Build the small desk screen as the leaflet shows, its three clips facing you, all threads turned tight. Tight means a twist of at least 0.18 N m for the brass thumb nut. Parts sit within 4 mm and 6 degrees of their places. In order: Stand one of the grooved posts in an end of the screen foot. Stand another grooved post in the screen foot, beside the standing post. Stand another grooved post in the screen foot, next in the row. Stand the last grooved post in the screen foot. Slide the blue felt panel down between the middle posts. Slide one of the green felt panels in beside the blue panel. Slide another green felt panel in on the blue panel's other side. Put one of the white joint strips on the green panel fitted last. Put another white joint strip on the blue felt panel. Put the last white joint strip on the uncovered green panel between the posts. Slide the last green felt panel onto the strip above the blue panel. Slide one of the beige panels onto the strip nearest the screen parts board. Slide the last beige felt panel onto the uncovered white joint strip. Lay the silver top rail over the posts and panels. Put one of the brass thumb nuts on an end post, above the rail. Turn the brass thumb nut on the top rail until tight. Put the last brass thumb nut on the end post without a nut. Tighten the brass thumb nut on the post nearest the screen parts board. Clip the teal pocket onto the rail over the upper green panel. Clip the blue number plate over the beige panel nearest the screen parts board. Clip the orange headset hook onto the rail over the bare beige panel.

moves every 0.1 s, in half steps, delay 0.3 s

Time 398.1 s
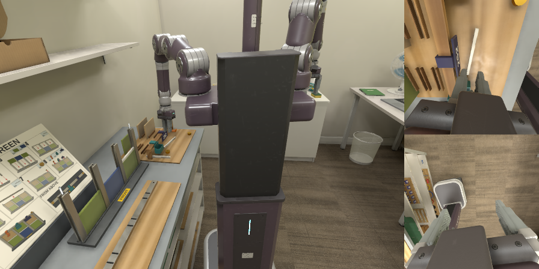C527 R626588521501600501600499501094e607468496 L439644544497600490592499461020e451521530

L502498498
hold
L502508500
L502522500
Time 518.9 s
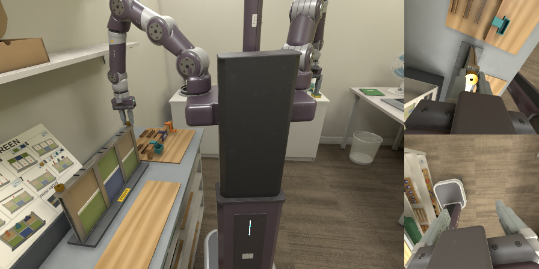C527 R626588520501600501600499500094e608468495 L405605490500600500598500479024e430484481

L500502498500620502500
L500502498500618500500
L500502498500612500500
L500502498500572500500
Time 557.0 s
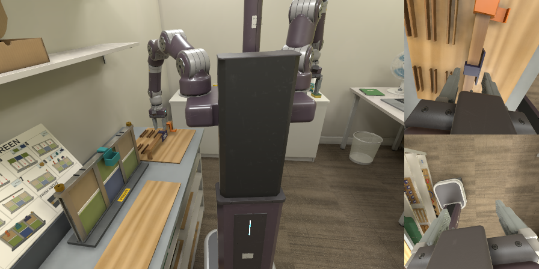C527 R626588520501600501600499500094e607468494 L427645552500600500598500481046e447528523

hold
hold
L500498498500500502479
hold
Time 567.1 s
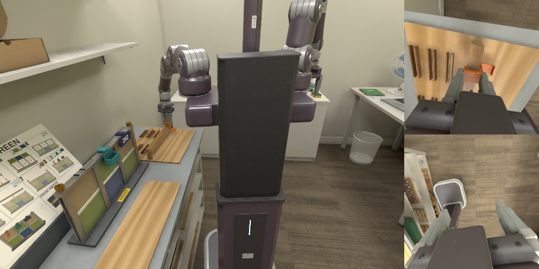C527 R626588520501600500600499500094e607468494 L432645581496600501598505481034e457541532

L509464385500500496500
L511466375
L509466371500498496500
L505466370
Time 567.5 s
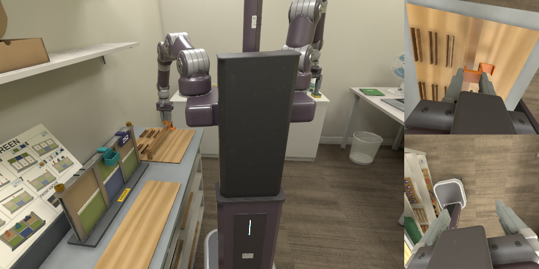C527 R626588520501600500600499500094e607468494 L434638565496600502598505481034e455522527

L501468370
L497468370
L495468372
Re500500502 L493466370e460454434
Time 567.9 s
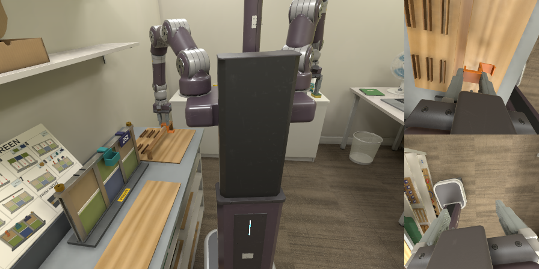C527 R626588520501600500600499500094e607468494 L435632542498600503598503482034e451510518

Re500500500 L489466370e448458435
Re500500498 L483468371498500498500e445462423
L477468371496498500500e458466402
Re500500498 L473466373e470468396
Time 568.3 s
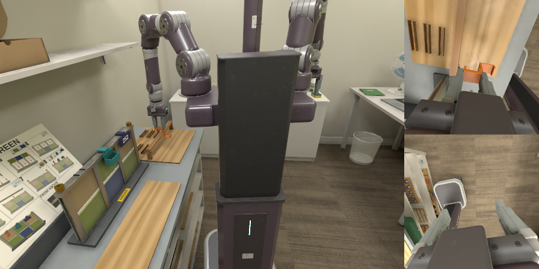C527 R626588520500600500600500500094e607468494 L435625515497600503598503482034e445499505

L473466373
L471466373496500500500
L465466374
L461468378
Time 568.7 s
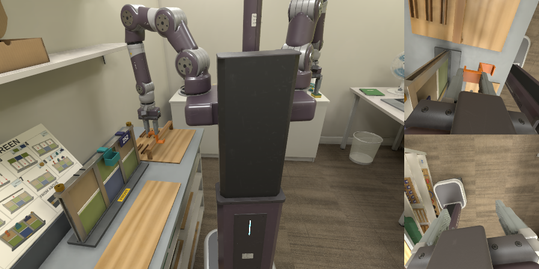C527 R626587520501600500600499500094e607469494 L430617485498600502598502482034e434490480

L459468378498498498500e512478401
L453466378
L447464379
L447466377
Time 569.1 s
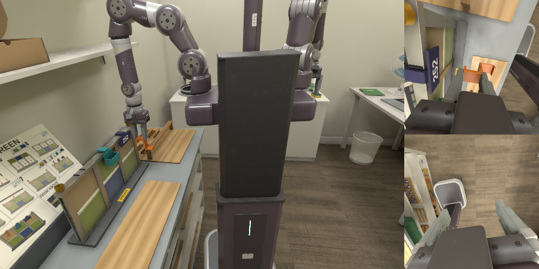C527 R626588520500600501600500500094e607469494 L424611462498600501598502482034e433485462

L445468379498500498500
L441468383
L439470387
L442474391
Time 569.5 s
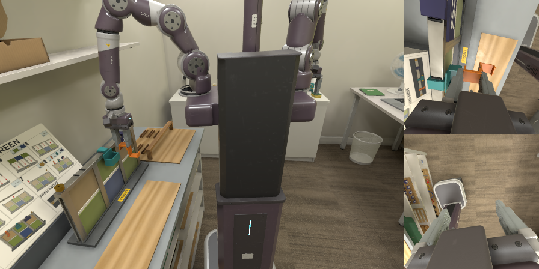C527 R626587520501600501600499500094e607469493 L414604437499600501599502483034e437482444

L446482397
L451490409
L464502432
L478514459498498500500
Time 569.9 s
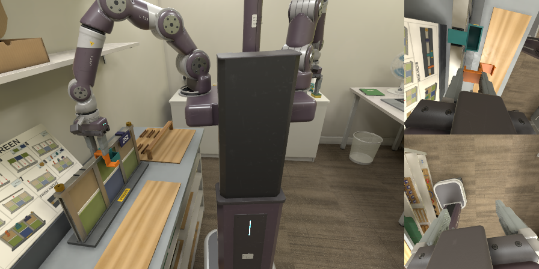C527 R626587520501600501600499500094e607469493 L400598411500600501599500483034e436486430

L489512481
hold
hold
hold
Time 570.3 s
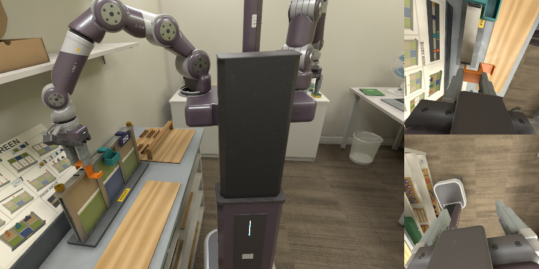C527 R626587520501600501600499500094e607469493 L394599399500600501599500484034e434492425

hold
hold
L500498502
L502498504
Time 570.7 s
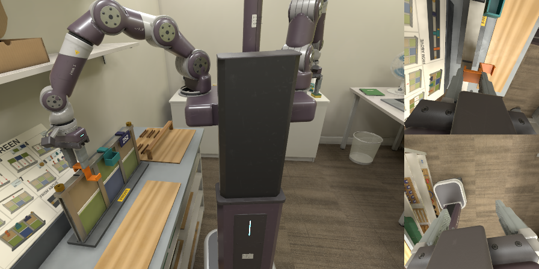C527 R626587520501600501600499500094e607469493 L394599398500600500599500484034e433492425

L502498504
hold
hold
L488506505
L478516507
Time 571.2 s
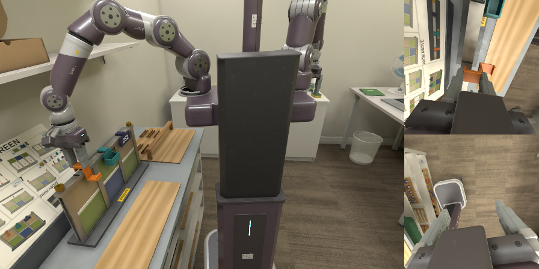C527 R626587520501600501600499500094e607469493 L394599398500600500599500484034e434492425

L482520505
L492518502
hold
L502502500
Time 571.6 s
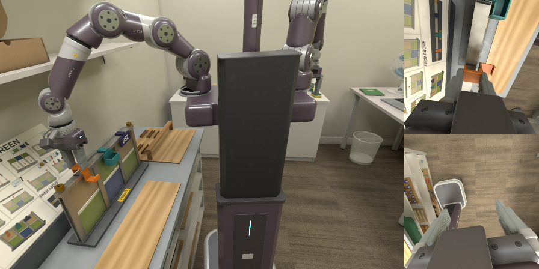C527 R626587520501600501600499500094e607469493 L390602399500600500599500484034e431496425

hold
hold
L502504502
L502512502
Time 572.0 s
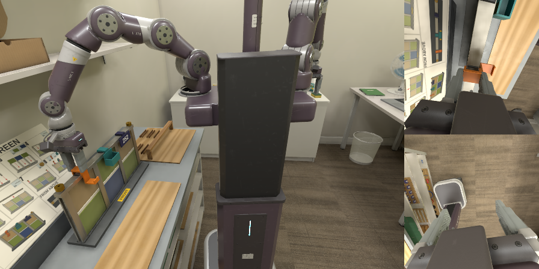C527 R626587520501600501600499500094e607469493 L390604399500600500599500484034e431497425

L502516502
L502514502
hold
L502506502
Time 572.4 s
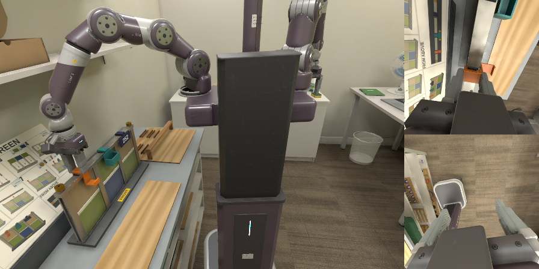C527 R626587520501600501600499500094e607469493 L390606399500600500599500484034e430498425

hold
hold
L502506502500500500512
hold
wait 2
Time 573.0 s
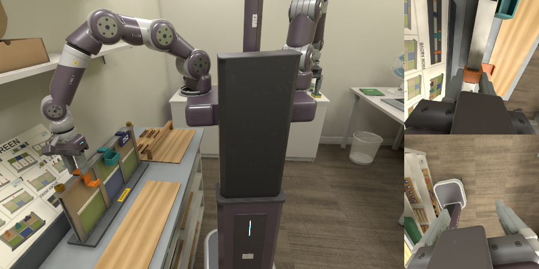C527 R626588520501600501600499500094e607469494 L390606399499600500599501484034e430499424

L502488502
L506472504
L521464515
L544464534
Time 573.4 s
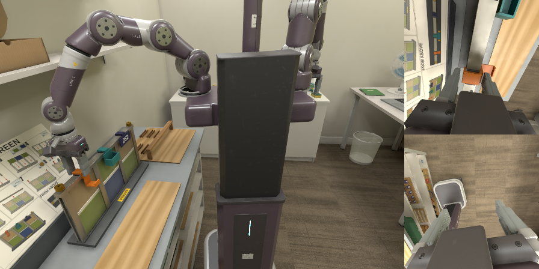C527 R626587520501600501600499500094e607469493 L390608399499600501599501484046e430499424

L565468548
L580472560
L586474565
L588476567
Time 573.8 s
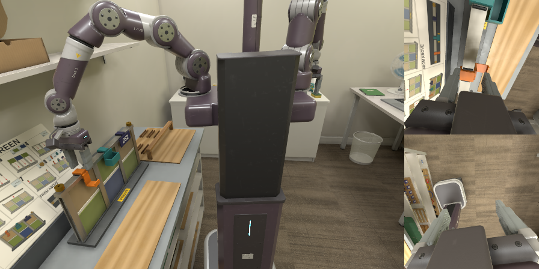C527 R626587520501600501600499500094e607469493 L396601404499600500599501484046e435489428

L588476567
L588476567
L575480556
L554486541
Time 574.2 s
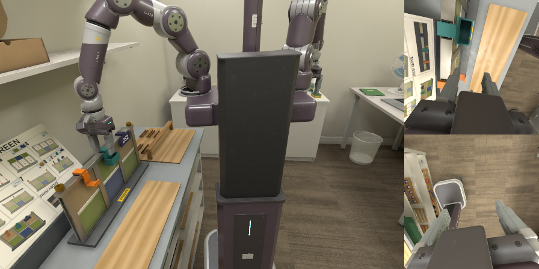C527 R626587520501600501600499500094e607469493 L411596415498600500599501484046e443480434

L531492524
hold
L502500502
hold
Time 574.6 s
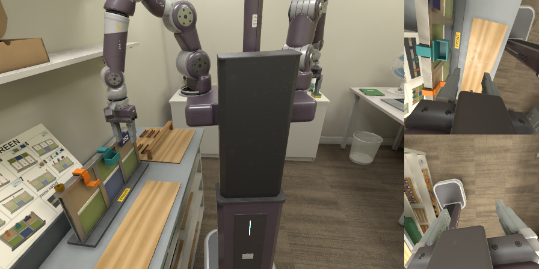C527 R626588520501600501600499500094e607469493 L427592427498600500599502484046e452472441

hold
hold
hold
hold
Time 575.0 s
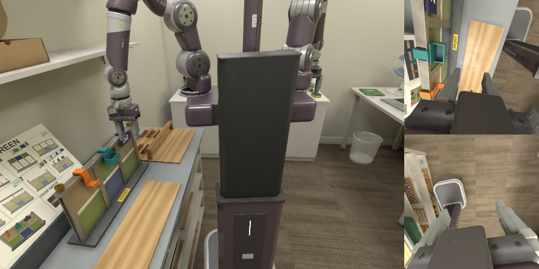C527 R626587520501600501600499500094e607469493 L428592428499600500599501484046e452471441

hold
hold
hold
hold
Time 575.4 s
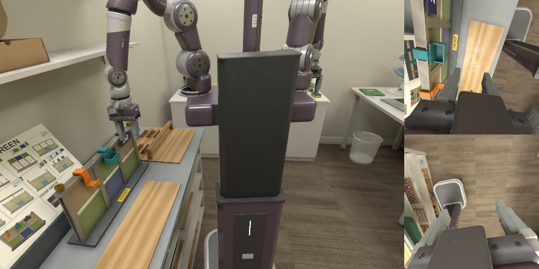C527 R626587520501600501600499500094e607469493 L428592428499600500599501484046e452471441

hold
hold
hold
hold
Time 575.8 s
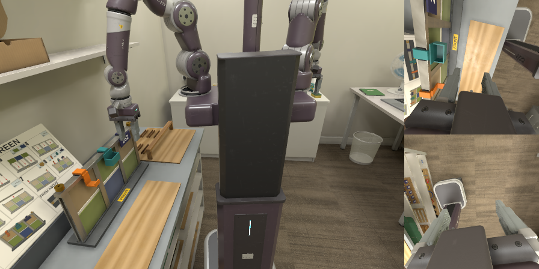C527 R626587520501600501600499500094e607469493 L428592428499600500599501484046e452471441

done
